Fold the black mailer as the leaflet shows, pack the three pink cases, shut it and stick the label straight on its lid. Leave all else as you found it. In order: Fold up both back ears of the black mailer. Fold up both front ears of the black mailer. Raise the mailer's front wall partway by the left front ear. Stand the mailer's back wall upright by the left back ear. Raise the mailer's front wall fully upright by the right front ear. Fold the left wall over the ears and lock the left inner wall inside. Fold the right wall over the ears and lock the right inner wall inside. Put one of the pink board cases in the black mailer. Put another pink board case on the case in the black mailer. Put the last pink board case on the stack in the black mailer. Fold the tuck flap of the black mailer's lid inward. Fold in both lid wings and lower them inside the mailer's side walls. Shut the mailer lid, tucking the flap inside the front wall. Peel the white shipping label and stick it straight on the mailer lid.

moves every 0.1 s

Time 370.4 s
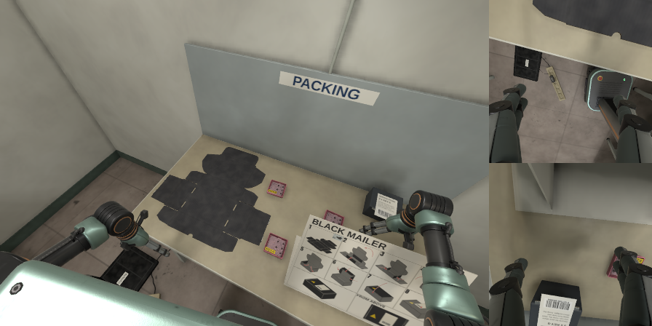C550 R626684318500600500403500525126t500425646i512574647m488574647e595618245 L416685310500600500597500475126t500575645i512426647m488426647e380599244 E514550

R500499499 L500499499
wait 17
R500498499t500501500i500499500m500499500
R500493499t500509500i500491500m500491500
R500488499t500512500i500488500m500488500
R500486498t500511499i500489499m500489499
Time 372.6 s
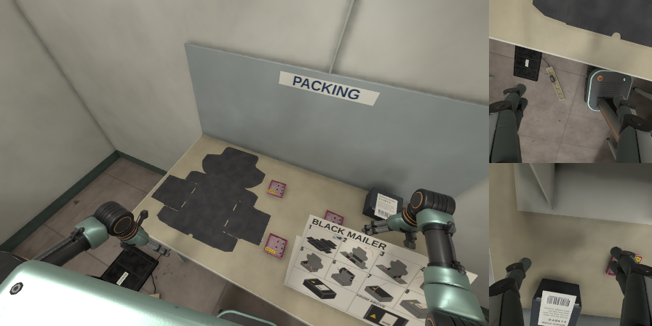C550 R626681318500600500403500525115t500433646i512565647m488565647e595618245 L416685310500600500597500475126t500575645i512426647m488426647e380599244 E514550

R500486499t500508499i500490499m500490499
R500491499t500506500i500489500m500489500
Rt500506500i500488500m500488500
Rt500506500i500488499m500488499
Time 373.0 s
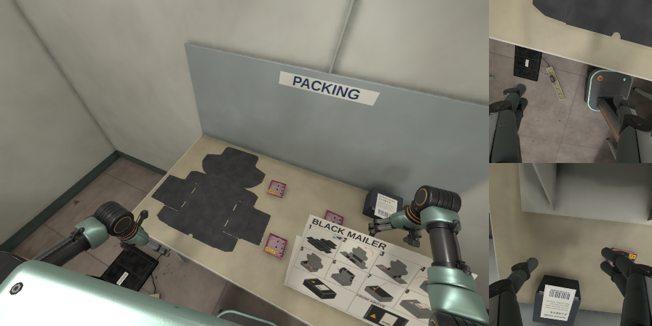C550 R627677318500600500403500525092t500442646i512552647m488552647e596618244 L416685310500600500597500475126t500575645i512426647m488426647e380599244 E514550

Rt500507500i500488495m500488495
Rt500508500i500487489m500487489
Rt500509500i500487486m500487486
Rt500509496i500496493m500496493
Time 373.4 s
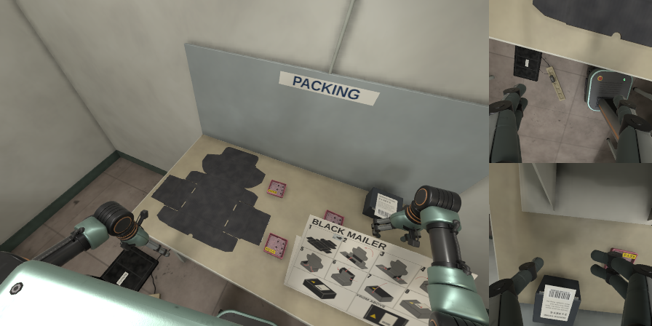C550 R627677318500600500403500525066t500452646i512534636m488534636e596618244 L416685310500600500597500475126t500575645i512426647m488426647e380599244 E514550

R500498498t500509492i500497494m500497494
Rt500509489
Rt500510489i500501500m500501500
Rt500510497i500496499m500496499
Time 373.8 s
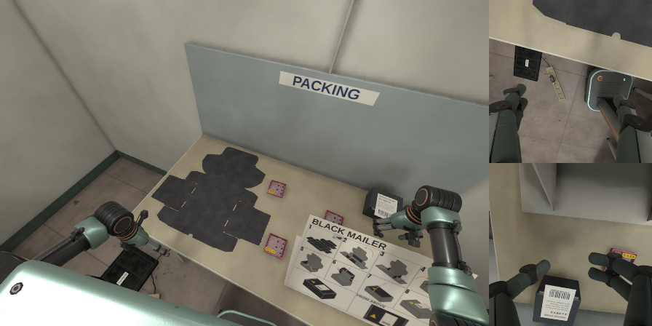C550 R626677318500600500403500525050t500464635i512532631m488532631e596618244 L416685310500600500597500475126t500575645i512426647m488426647e380599244 E514550

Rt500497502i500499499m500499499
Rt500499499
Rt500502497i500497499m500497499
Rt500502495i500501500m500501500 B502502500
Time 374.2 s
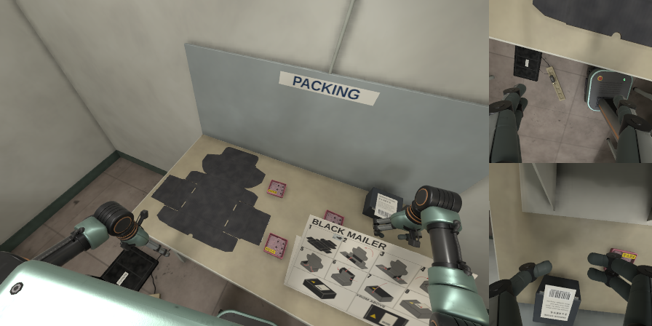C550 R627677318500600500403500525046t500467633i512530630m488530630e596618244 L416685310500600500597500475126t500575645i512426647m488426647e380599244 E514550

Rt500503498i500498500m500498500 B506509502
Rt500500498i500502500m500502500 B512519504
B519530505
B526538506
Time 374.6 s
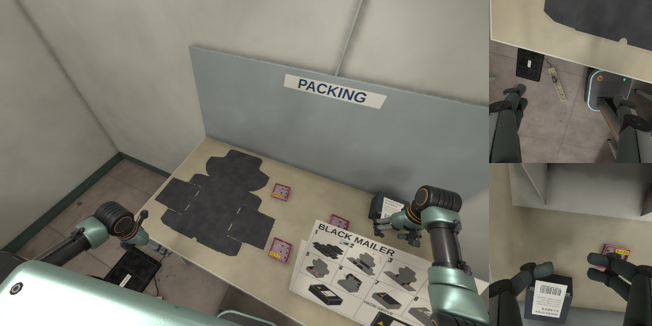C549 R626677319499600500403499525045t500468630i512530630m488530630e594618246 L415684311499600500597501475126t500575645i512426647m488426647e379600246 E514550

B530545508
B533550509
B534552509
B536554509
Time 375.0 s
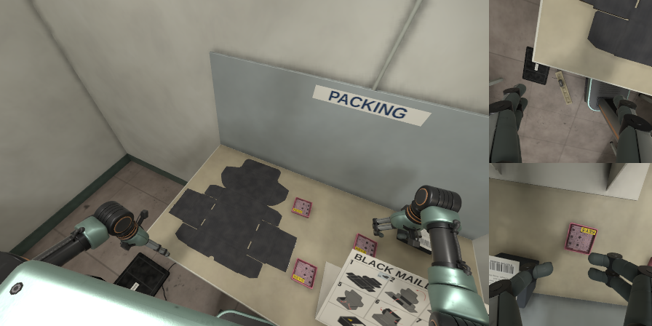C550 R626677318500600500403500525046t500468630i512531630m488531630e596618244 L416685310500600500597500475126t500575645i512426647m488426647e381599244 E514550

B534553509
B532549509
B529544508
B525539507
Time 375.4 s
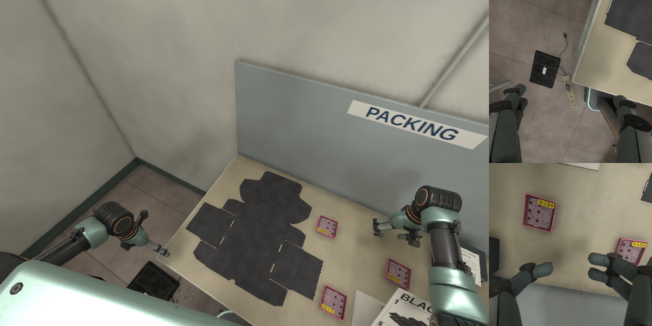C550 R627677317500600499403500525046t500468630i512531630m488531630e597618243 L416685310500600499597500475126t500575645i512426647m488426647e381599243 E514550

B520531505
B514521504
B508511502
hold
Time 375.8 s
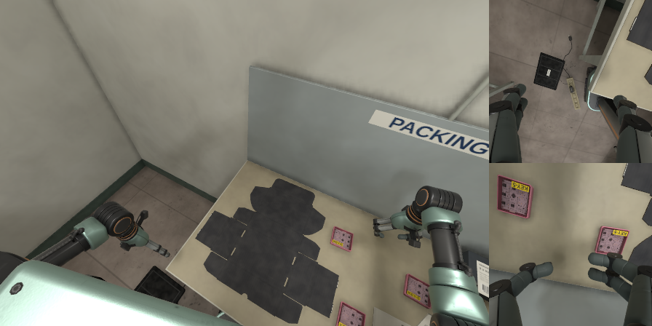C550 R627677317500600499403501525046t500468630i512531630m488531630e598618242 L417685309500600499597499475126t500575645i512426647m488426647e382599243 E514550

hold
hold
hold
hold
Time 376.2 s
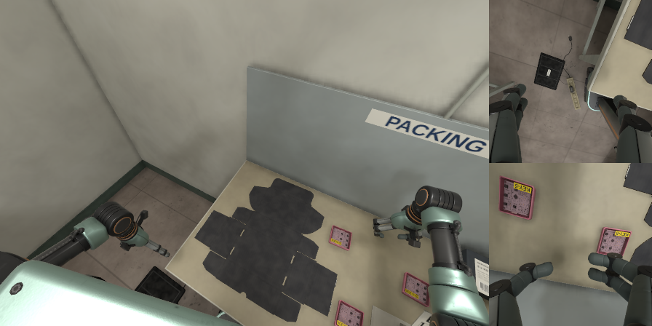C549 R626677318500600500403500525046t500468630i512531630m488531630e596618245 L415684311500600500597500475126t500575645i512426647m488426647e380599245 E514550

hold
hold
hold
hold
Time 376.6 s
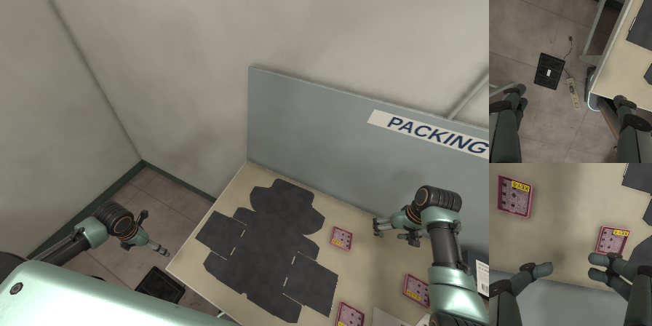C550 R627677318500600500403500525046t500468630i512531630m488531630e597618244 L416685310500600500597500475126t500575645i512426647m488426647e381599244 E514550

hold
E492507
E474526
E454545
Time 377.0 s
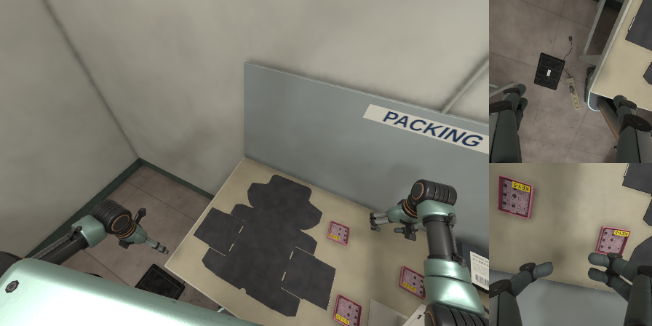C551 R624676322500600500402500522046t500468630i512531630m488531630e596617248 L413684308500600500598500478126t500575645i512426647m488426647e380599241 E512552

E450550
R500499499 E463537
hold
hold
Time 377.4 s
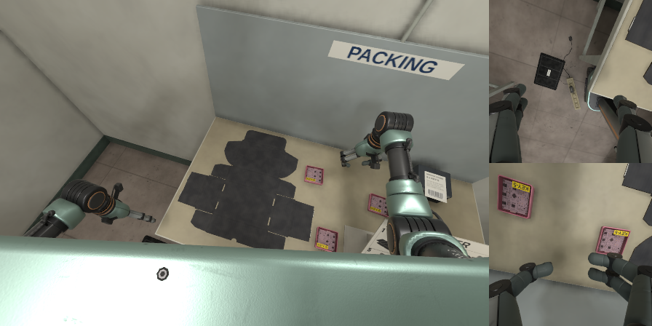C561 R606673345500600500400500504046t500468630i512531630m488531630e592614267 L401681295500600500600500495126t500575645i512426647m488426647e380596223 E502562

hold
hold
hold
hold
R487505495500502501500 L498503505501507500500t500495500i500505500m500505500
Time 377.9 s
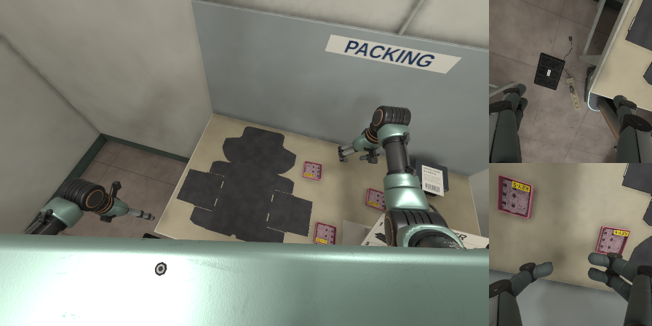C562 R604673346500600500400500504046t500468630i512531630m488531630e591614268 L401681294500600500600500495126t500575645i512426647m488426647e380595222 E502562

R472511491501504503500 L496507512502516501500t500488500i500512500m500512500
R460515487501504504500 L495509517502522501500t500488500i500512500m500512500
R453518485501505504500 L494511519502525502500t500490500i500511500m500511500
R451519485501506505500 L496511520502526502500t500493500i500511500m500511500
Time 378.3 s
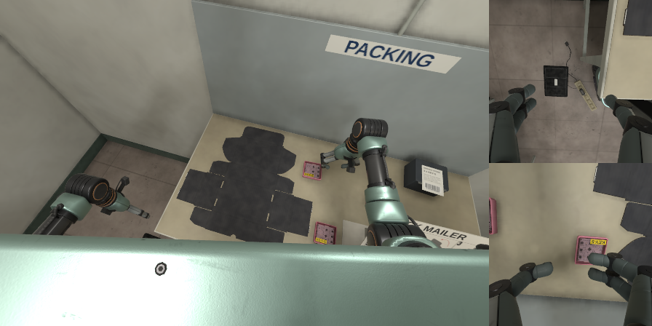C562 R586681341494600501401494511046t500468630i512531630m488531630e583620262 L398686302499600503593502462103t500561646i512441647m488441647e386603225 E502562

R450520485501507505500 L499511520502528501500t500495500i500511500m500511500
R450520484501506505500 L502510520502528501500t500495500i500511500m500511500
R451519485501506505500 L504509518501527501500t500494500i500511498m500511498
R450519484501506505500 L506508518501528501500t500492499i500511493m500511493
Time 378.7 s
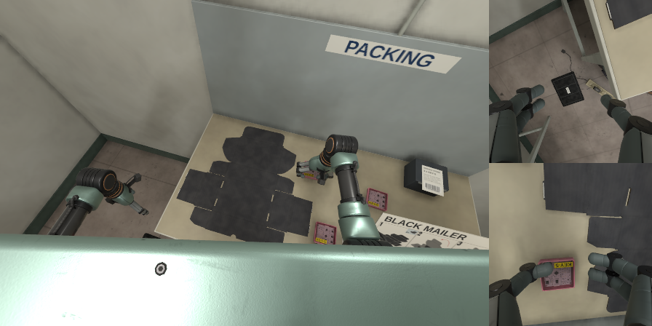C562 R564690335487599504403487521046t500468630i512531630m488531630e569625254 L399691311500600505569504428082t500554646i512455646m488455646e394611230 E502562

R453519485501506505500 L508507518501528501500t500492500i500512488m500512488
R459517487501505505500 L511507518500527501500t500491498i500512486m500512486
R468512490500504503500 L513506517500527500500t500491494i500504493m500504493
R482507494500502502500 L515504517500528499500t500491491i500503495m500503495
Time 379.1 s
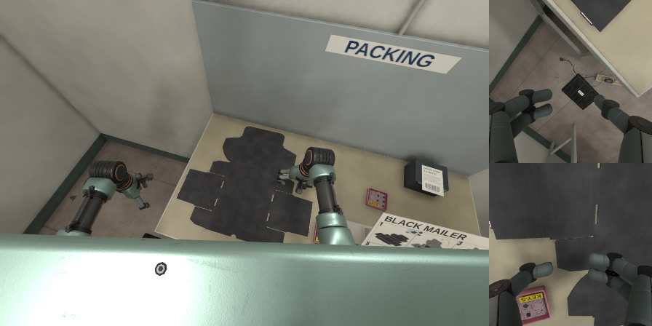C562 R547696330482598505406481527046t500468630i512531630m488531630e557626249 L404694319502600505534504406058t500542642i512467633m488467633e403617238 E502562

L517503517500528500500t500490488
R501499499 L519503516501527500500t500490492i500501499m500501499
L520502516501527499500t500489499i500506497m500506497
L521501516500527499500t500501501i500501500m500501500
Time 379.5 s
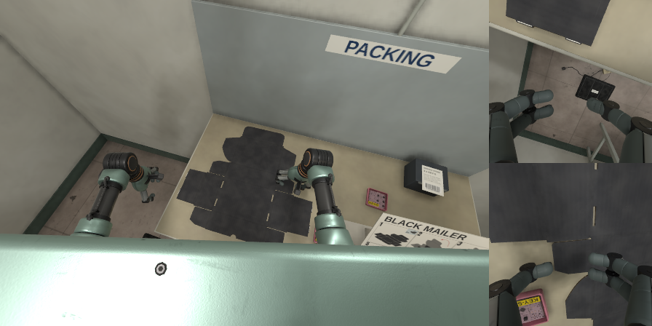C562 R547697330482598505406481527046t500468630i512531630m488531630e556626248 L412695327505600504493504400041t500530634i512471630m488471630e411621245 E502562

L523500516500527499500t500500497
L524500516501528498500t500496496i500504499m500504499
L525499516501528498500t500501497i500498500m500498500
L526498516501527498500t500502498
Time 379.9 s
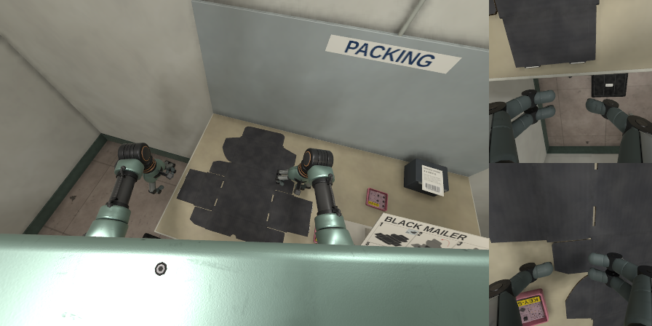C562 R547697330482598505406481527046t500468630i512531630m488531630e556626248 L423696334509600502453506412041t500530630i512471630m488471630e420623253 E502562

L527498516501527498500t500503499
L527498515502527498500
L528498514502527498500
L529498514502527498500
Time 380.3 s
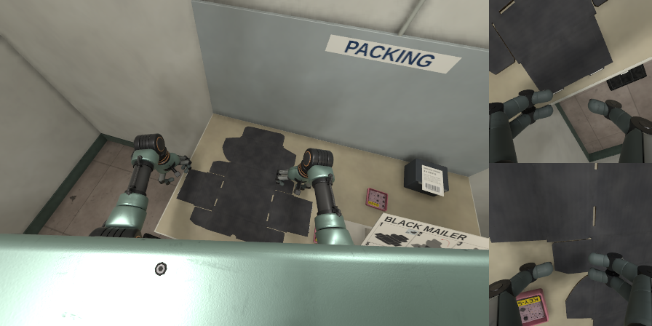C562 R547697330482598505406481527046t500468630i512531630m488531630e556626248 L435695341512599500422509438046t500532630i512469630m488469630e428624261 E502562

L529498514502527498500
L530499514503528497500
L529499512503527497500
L530499512503527498500
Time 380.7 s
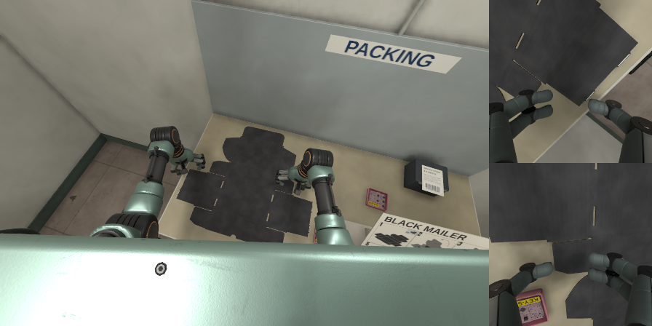C562 R547697330482598505406481527046t500468630i512531630m488531630e556626248 L448695347516599498404515475046t500532630i512469630m488469630e437622269 E502562

L531500512503527498500
L530501511503527498500
L530501511503527497500
L526501509503523497500
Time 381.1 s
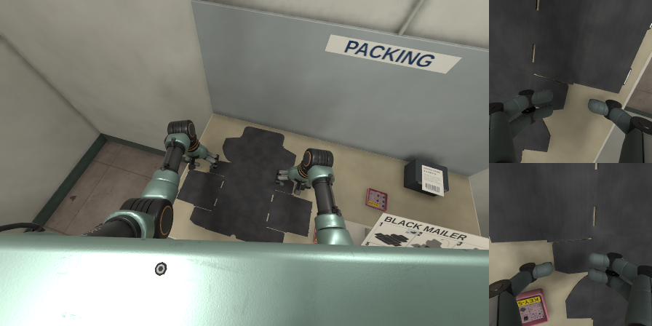C562 R547697330482598505406481527046t500468630i512531630m488531630e556626248 L461696352518598495403519515046t500532630i512469630m488469630e445619277 E502562

L520500507502518498500
L511500503502510499500
L503499500501503500500
hold
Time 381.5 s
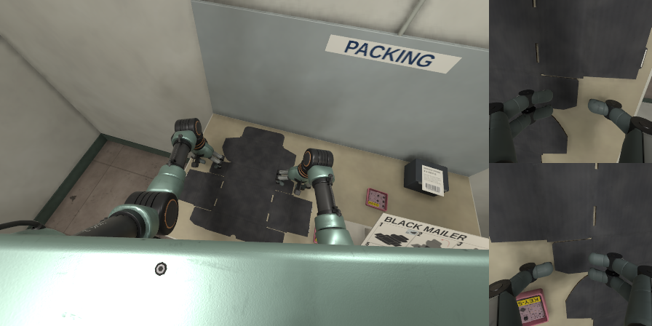C562 R547697329481598505406481527046t500468630i512531630m488531630e556626248 L465697353518598494406519528046t500532630i512469630m488469630e448617280 E502562

hold
L500499499
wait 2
L500498499
hold
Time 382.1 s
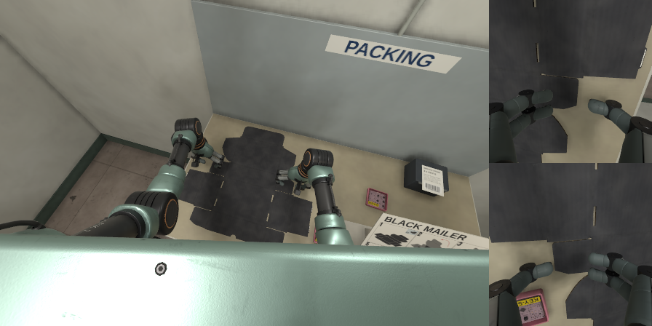C562 R547697330481598505406481527046t500468630i512531630m488531630e556626248 L465696353518598494406519528046t500532630i512469630m488469630e448617280 E502562

hold
hold
R500501499 L500500498
R501503499 L501502498
R501504499 L501504499
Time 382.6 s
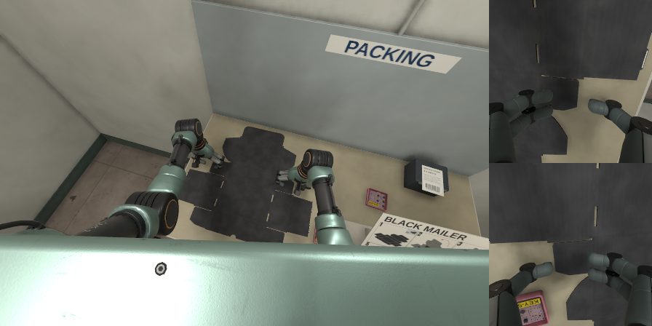C562 R547698329481598505406481527046t500468630i512531630m488531630e556626248 L466697353518598494406519528046t500532630i512469630m488469630e449617280 E502562

R501504499 L501504499
R501504499 L501504499
R501504498 L501504499
R501504499 L501504499
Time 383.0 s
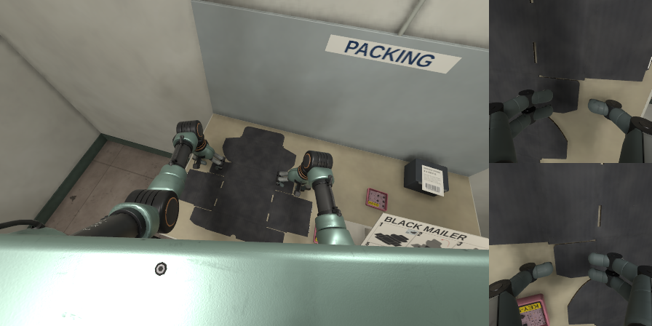C562 R547700329481598505406481527046t500468630i512531630m488531630e556626248 L466700353518598494406519528046t500532630i512469630m488469630e449616281 E502562

R502504499 L501504499
R502504499 L501504499
R501504498 L501504498
R501504499 L501504498
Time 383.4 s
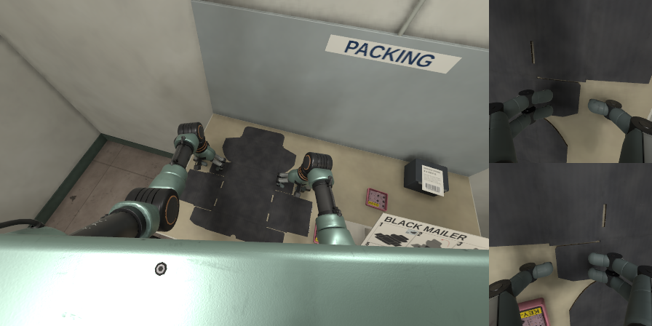C562 R548702329481598505406481527046t500468630i512531630m488531630e557626248 L466702353518598494406519528046t500532630i512469630m488469630e449615282 E502562

R501504499 L501504499
R502504499 L501504499
R502504498 L502503499
R501504498 L502504499
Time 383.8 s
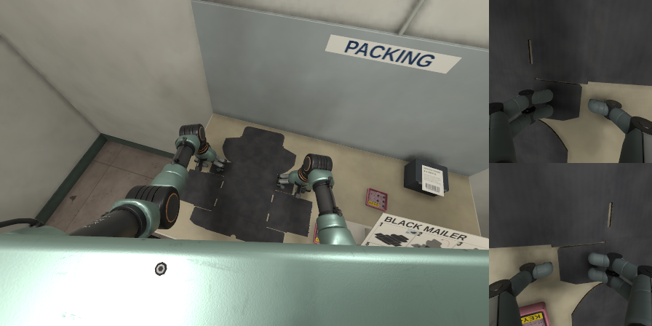C562 R548704329482598505406481527046t500468630i512531630m488531630e558626249 L467704353518598494406519528046t500532630i512469630m488469630e449615283 E502562

R501504498 L501504499
R500499499 L500499499
hold
hold
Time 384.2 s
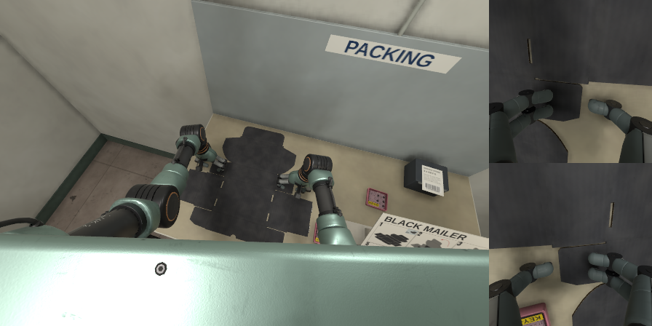C562 R549705329482598505406481527046t500468629i512531630m488531630e558626249 L467704353518598494406519528046t500532630i512469630m488469630e449614284 E502562

hold
hold
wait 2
R499501499t500499500 L499500499
R499503499500501500500 L499502498
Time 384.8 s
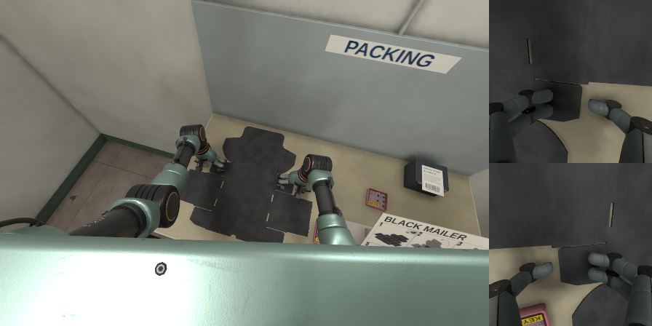C562 R548705329482598505406481527046t500468629i512531630m488531630e557626249 L467705353518598494406519528045t500532629i512469630m488469630e449614284 E502562

R500499499500500500500 L500499499
hold
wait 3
Rt500500501
hold
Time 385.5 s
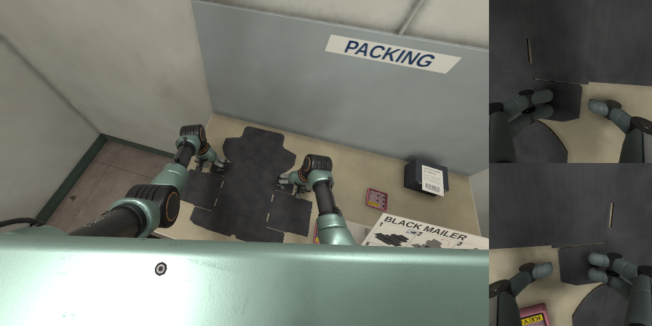C562 R549705329482598505406481527046t500468629i512531630m488531630e558626249 L467705353518598494406519528046t500532629i512469630m488469630e449614284 E502562

R497500500500501500500 L502499498
R493500501 L506499496
R490500502 L509499495
R489500502 L511500495
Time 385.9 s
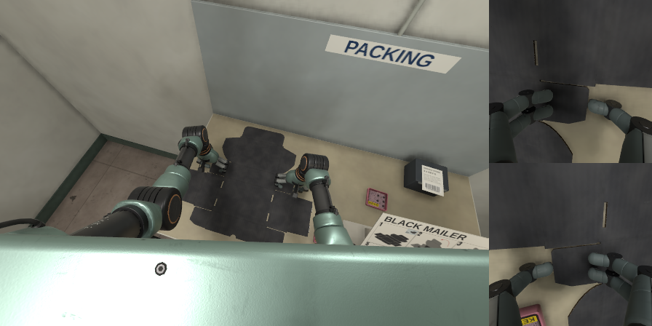C562 R546705330482598505406481528047t500467629i512531630m488531630e556626250 L470705352518598494406519528046t500532629i512469630m488469630e451615283 E502562

R491500501 L509500497
L506500498500500499500
R496499500501500502500t500504500 L503498498500500498500
R497495500501500504500t500505500 L503494498499500496500t500495499
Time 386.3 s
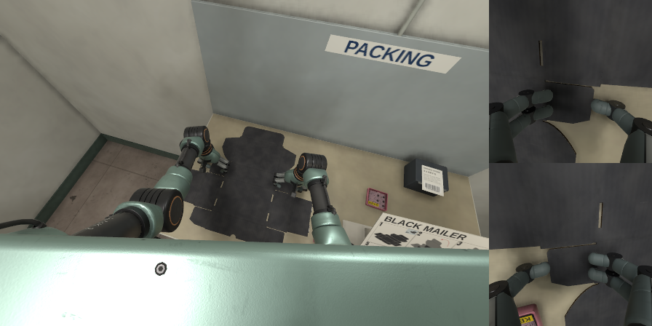C562 R545704330482598506406481528050t500464631i512531630m488531630e555626250 L471704352519598495406520528050t500537630i512469630m488469630e451615282 E502562

R498491500501501506500t500506499 L502490499498500494500t500494499
R498488500502501507500t500507498 L502488498498500494500t500493498
R497487499502500507500t500508498 L503487498499501494500t500492498
R497486499502500507500t500508498 L503487497499501493500t500492498
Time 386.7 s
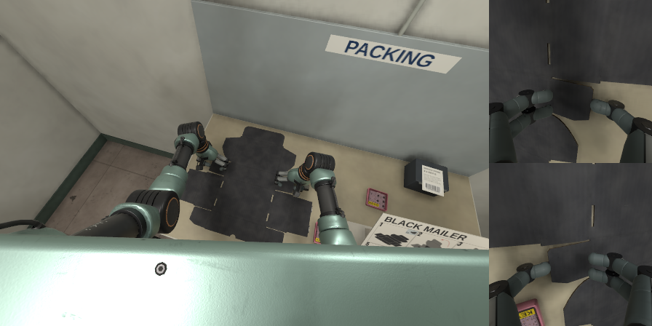C562 R545700330473596508408472528049t500465630i512531630m488531630e558627247 L471699352527596493408528528049t500535630i512469630m488469630e449616281 E502562

R496485500502500507500t500508498 L504486497498500493500t500492498
R495486501502500507500t500508498 L505487497497500493500t500492498
R494487501502500506500t500508498 L506488497498500493500
R492488501502500506500 L507488497498500493500t500494499
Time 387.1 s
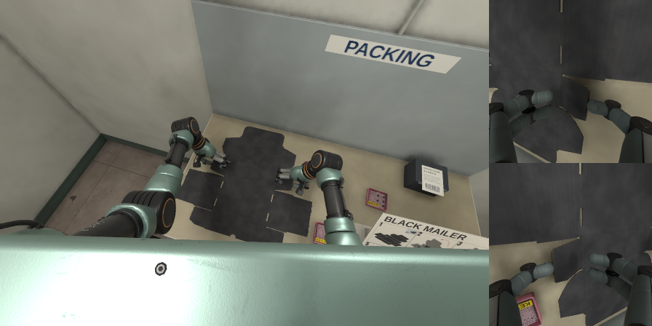C562 R544694330465593510411464527044t500470629i512531630m488531630e561627246 L472694351535593490411537527044t500530628i512469630m488469630e447617281 E502562

R491489502502500507500 L508489496498500493500
R491490502502500507500t500503500 L508491496498500494500
R493493501502500505500t500501501 L506494497498500495500t500499501
Rt500500502 L503497498t500500502
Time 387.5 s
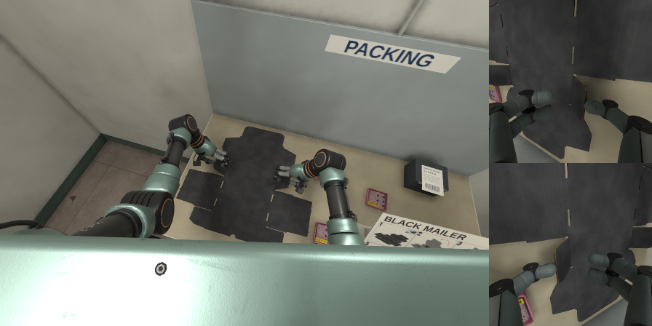C562 R541690331459590513414457526041t500473627i512531630m488531630e562627245 L475690351542590488414544526041t500528628i512469630m488469630e446617281 E502562

Rt500499502 Lt500501502
Rt500498502 Lt500502502
Rt500497502 Lt500503502
R494497501500500503500t500497503 L506497497499500498500t500503502
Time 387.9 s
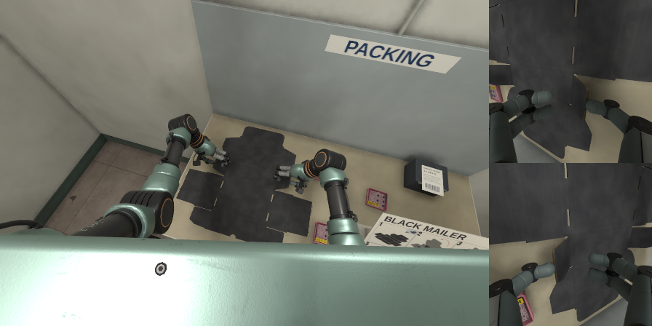C562 R541690331458590513414456526044t500470628i512531630m488531630e562627245 L475690351542590488414544526044t500530629i512469630m488469630e446617281 E502562

R488491503501500506500t500497503 L512492495498500495500t500503502
R483490504502500508500 L517490494498500492500t500502502
R480492505503500509500 L519492493498500491500
R477497506503500510500t500498502 L522497492497500490500
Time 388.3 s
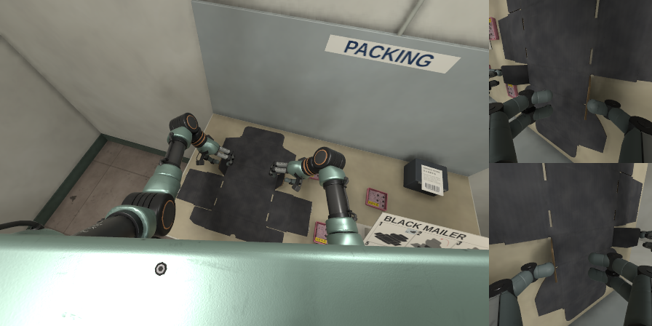C562 R534685334449584516419446524043t500471628i512531630m488531630e561627246 L482685349551585486419553524044t500530629i512469630m488469630e447617280 E502562

R474503506503500511500t500497503 L525503492496500489500
R474510507503500512500 L526510491496500487500t500504503
R475512508504500514500 L525513493496500486500
R480511505504500513500t500499500 L520511493497500488500
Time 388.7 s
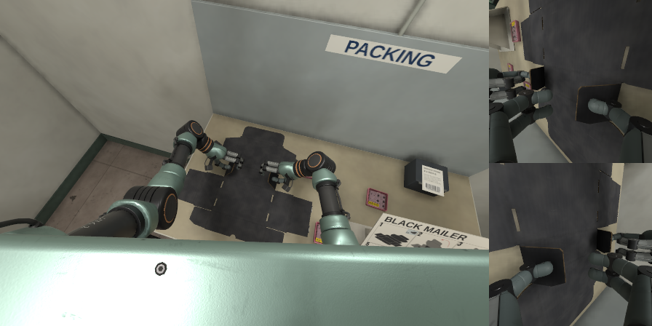C562 R523690336434573519430431522047t500467631i512531630m488531630e559627247 L493690345566573480430569520046t500533631i512469630m488469630e448615283 E502562

R484510503503500510500t500499500 L516509493498500490500
R490506501503500506500 L510505495498500494500
hold
hold
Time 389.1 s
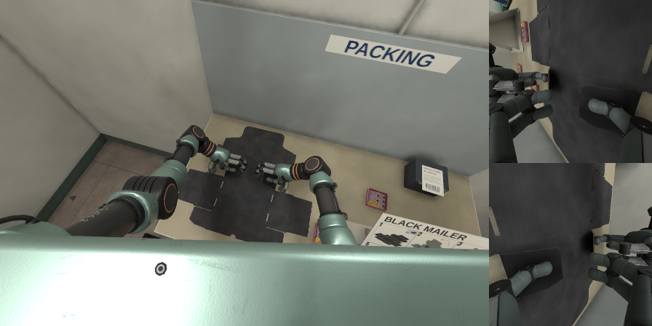C562 R519692337429567521436426519047t500467631i512531630m488531630e559626250 L497692344571567479435574519047t500533631i512469630m488469630e448612288 E502562

L500499498
R507494497498500496500 L493495500502500504500
R517487494497500489500 L483488504503500510500
R523487493496500486500t500501500 L477486506504500514500t500499500
